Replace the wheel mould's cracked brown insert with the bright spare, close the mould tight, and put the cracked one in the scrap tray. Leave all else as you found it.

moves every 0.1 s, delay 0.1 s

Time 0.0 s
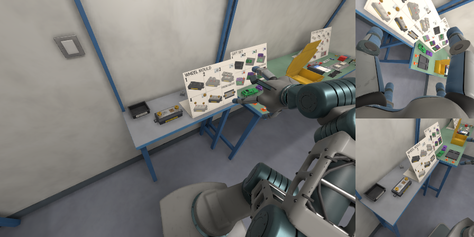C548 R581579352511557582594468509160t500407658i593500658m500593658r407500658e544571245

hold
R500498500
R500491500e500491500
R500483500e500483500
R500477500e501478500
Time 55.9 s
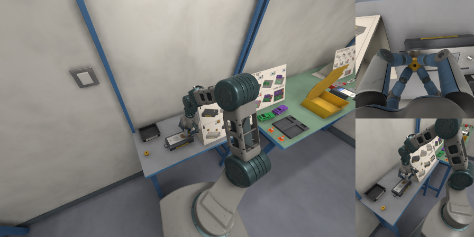C548 R519676378500600500402500519021t500479655i520500655m500520655r480500655e546563331

R500501500500439500500
R499501501500439500500
R500501501500439500500
R500501501500452500500
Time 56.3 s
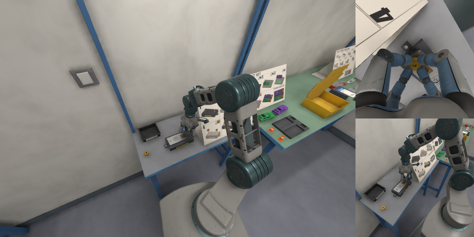C548 R519675378500600500424500435021t500480654i520500656m500520655r480500655e546563331

R500501501500476500500
hold
hold
hold
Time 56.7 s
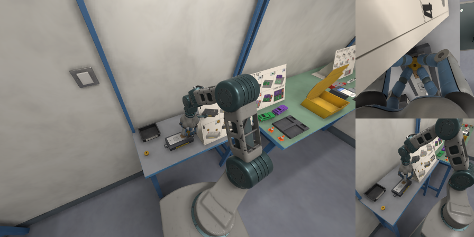C548 R519675378500600500440500420021t500480654i520500656m500520655r480500655e546563331

R500500500500500500500
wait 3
R500501501500501500500t500505498i489500495m500490496r510500496
R499501501501504500500t500501499i498500499m500498499r502500499
R499501501501511500500t500499500i501500500m500501500r499500500
R499501501500520500500
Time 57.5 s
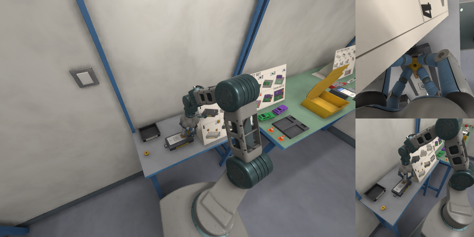C548 R519675378500600500437500423023t500479655i521500656m500521656r479500655e546563330

R499501501500537500500
R499501500500552500500
R500501500500559500500i498500499m500498499
R500501500500560500500t500501500i497500499r501500500
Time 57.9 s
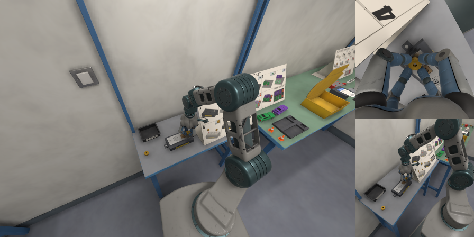C548 R519676378500600500404500472025t500478655i523500656m500522656r478500655e545562331

R500500500500560500500
R500500500500560500500t500502499i497500499m500498499e500500500
R499501500500560500500i496500499m500497499r502500499
R499500500500560500500
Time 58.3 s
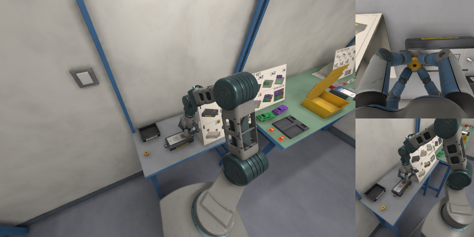C548 R519675378501600500417500556025t500478655i522500656m500522655r478500656e545562331

R499500500500560501500t500502499
R499500500501560501500
R500500500501560500500t500503499m500497499r503500499
R500500500500560500500e500501501
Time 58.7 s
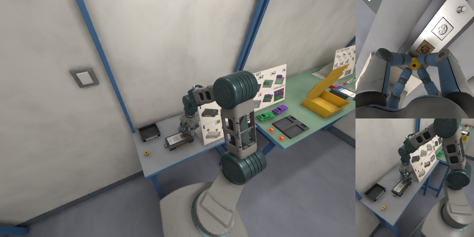C548 R519675378500600501491499600024t500478655i522500656m500521655r478500656e543561332

R499500500500560500500i496500498
R500500500500560501500r504500498
R499501501500561501500m500496498
R499500500500561500500
